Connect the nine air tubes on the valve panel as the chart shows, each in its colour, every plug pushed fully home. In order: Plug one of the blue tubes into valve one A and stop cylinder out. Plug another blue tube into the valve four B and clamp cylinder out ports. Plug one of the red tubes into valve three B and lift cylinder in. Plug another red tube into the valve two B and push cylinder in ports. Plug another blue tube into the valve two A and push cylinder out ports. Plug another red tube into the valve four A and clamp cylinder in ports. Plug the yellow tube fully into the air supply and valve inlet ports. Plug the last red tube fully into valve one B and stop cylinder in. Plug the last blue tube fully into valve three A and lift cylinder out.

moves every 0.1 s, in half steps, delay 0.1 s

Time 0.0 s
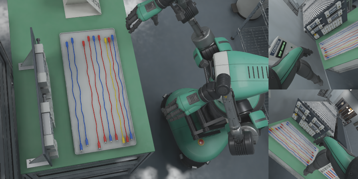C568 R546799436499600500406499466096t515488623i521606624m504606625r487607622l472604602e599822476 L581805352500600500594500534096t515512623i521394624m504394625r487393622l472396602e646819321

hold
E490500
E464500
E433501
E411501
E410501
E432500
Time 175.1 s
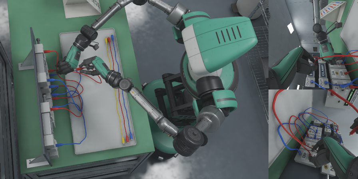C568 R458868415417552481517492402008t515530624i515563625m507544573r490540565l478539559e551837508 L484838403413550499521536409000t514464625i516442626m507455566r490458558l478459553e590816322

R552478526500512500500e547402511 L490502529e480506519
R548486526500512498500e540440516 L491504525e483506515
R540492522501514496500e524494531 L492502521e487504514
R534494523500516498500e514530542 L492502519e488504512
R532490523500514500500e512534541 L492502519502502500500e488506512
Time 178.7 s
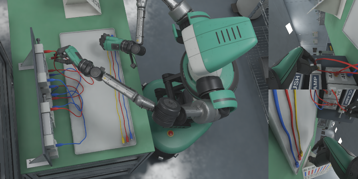C568 R511884467471554579405495468009t515530624i516564625m506544575r490540566l479539560e558827515 L455849419413549501519535408000t514464625i516442626m507455566r490458559l479459553e571822351

L489508496
L488502498
L486498497
L488500498
L492498498
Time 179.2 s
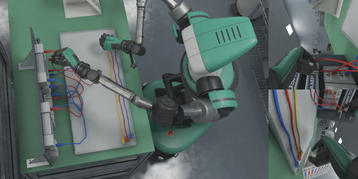C568 R511884467471554579405495468009t515530624i516564625m506544575r490540566l479539560e558827515 L452852418413548503517535408000t514464625i516442626m507455566r490458559l479459553e569823354

hold
Lt502490497i502510497m500500499r500500499
Lt502488496i502511496m500500498l500500499
L496502497t502486495i502514495r500499498
L496502497500502498500t502484494i502515494m500500498
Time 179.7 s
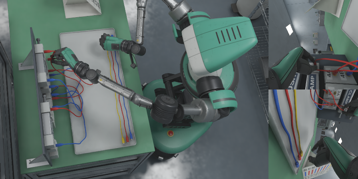C568 R511884467471554579405495468009t515530624i516564625m506544575r490540566l479539560e558827515 L451851418412548503517536408000t515464625i516442626m507455565r490458558l478459553e569823355

L495502495500504498500t502483494i503516494
L495500495500504498500l500499499
L493500495
Lm500500499r500500499
L493502497
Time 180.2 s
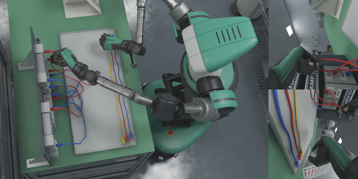C568 R511884467471554579405495468009t515530624i516564625m506544575r490540566l479539560e558827515 L451851418413549505514536408000t515463625i517443626m507455563r490457557l478458551e570822358

L491502494
L491502494e496510497
Le494510497
hold
hold
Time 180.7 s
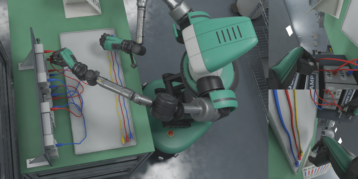C568 R511883467471554579405495468009t515530624i516564625m506544575r490540566l479539560e558827515 L451851418413549505514536408000t515463625i517443626m507455563r490457556l478458551e569823358

hold
L491502496500498498500
L489502494501496496500
hold
hold
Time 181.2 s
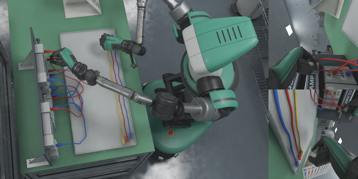C568 R512883467471554579405495468009t515530624i516564625m506544575r490540566l479539560e558827515 L450851418414551505516536408000t515463625i517443626m507455563r490457556l478458551e569822359

hold
L494500497
L498500498t501489496i501511496m500500502r500501502l500501501
L502500500t500499499i499501499m500501507r500501503l501502505
L504502501t500505500i498495500m499500507r500502508l501503506
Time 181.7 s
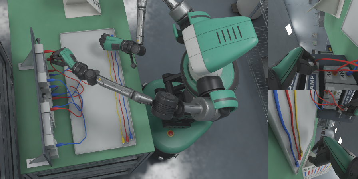C568 R511884467471554579405495468009t515530624i516564625m506544575r490540566l479539560e558827515 L451851418414551504516536408000t515463625i517443626m507455563r490457556l478458551e569822358

L510504502500498502500t500506500i498494500m499501508r500501506l501502506
L518504503499496504500t501506500i499495500l500501504
L516500503499496504500t501503500m500501504r500500503
Li500499500m500500502l500500502
L502500500
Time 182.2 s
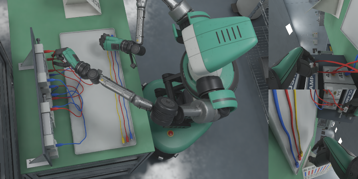C568 R511884467471554579405495468009t515530624i516564625m506544575r490540566l479539560e558827515 L453852418413549502518536408009t515470624i515436626m506457573r490459564l478461559e569824353

R500500500
L502500500i500501500
hold
Lt500497500i500503500
Lt500495500i501506500
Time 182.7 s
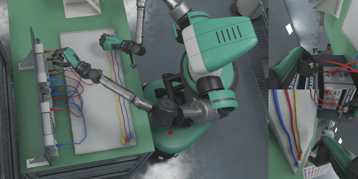C568 R511884467471554579405495468009t515530624i516564625m506544575r490540566l479539560e558827515 L453852419413549502518536408008t515470624i515437626m506457574r490459566l478461560e570824352

L500500500
Lt499496500i500506500
Lt499496500i500506500
Lt500496500i501506500
L500500500t500495500i500503499
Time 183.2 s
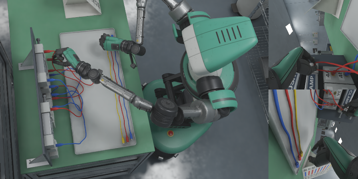C568 R511884467471554579405495468009t515530624i516564625m506544575r490540566l479539560e558827515 L453852419413549502518536408000t515464625i516445626m506457574r490459566l478461560e569824352

L498500500t501495499i501507498l501500499
L494498499t501490497i502512496m500500497r500500498l501499498
Lt502487495i503516495r500500497l501500497
L496498499t501485495i503516494m500500497
Lm500500497r500500497l500500497
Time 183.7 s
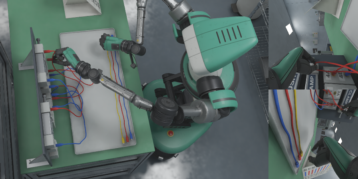C568 R511884467471554579405495468009t515530624i516564625m506544575r490540566l479539560e558827515 L453852419413549502518536408000t516464625i517447626m506456572r490459563l479461558e569824353

Li501515494m500500497r500500497
Lm500500497l501500498
L494500499m500500497r500500497l501499498
L488500498
L484500497m500500497r499499497l500500498
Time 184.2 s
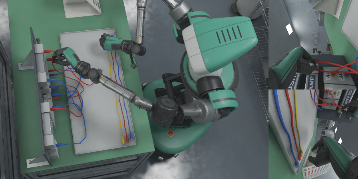C568 R511884467471554579405495468009t515530624i516564625m506544575r490540566l479539560e558827515 L453852419413549502518536408000t515464625i516448626m506456567r491459559l479460554e569824353

L483500493m500500497l500500498
L482502490
L480502490m500499498r500499499l500499499
L480502488
hold
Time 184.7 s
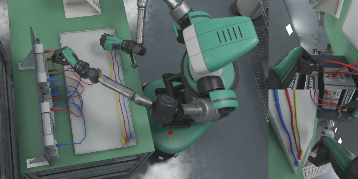C568 R512883467471554579405495468009t515530624i516564625m506544575r490540566l479539560e558827515 L452852420413549503517536408000t517464625i516448626m506456563r490458557l479459552e569824356

L482502488r500499499l500499499
hold
hold
L481498484
L481496482
L481496482
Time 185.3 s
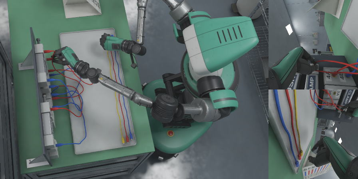C568 R512883467471554579405495468009t515530624i516564625m506544575r490540566l479539560e558827515 L451851419413549503517536408000t517464625i516448626m506455563r490457556l478458551e569823356

hold
hold
L497500495
L506500501
L508500502
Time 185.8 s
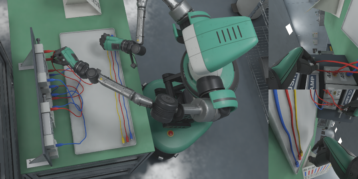C568 R511884467471554579405495468009t515530624i516564625m506544575r490540566l479539560e558827515 L452851419413549502518535408000t517464625i516448626m506455563r490457556l478458551e569823356

hold
hold
hold
hold
L504496501t501490496i502509496m500500502r500501502l500501501
Lt500499498i500498499m500501507r500502506l501502506
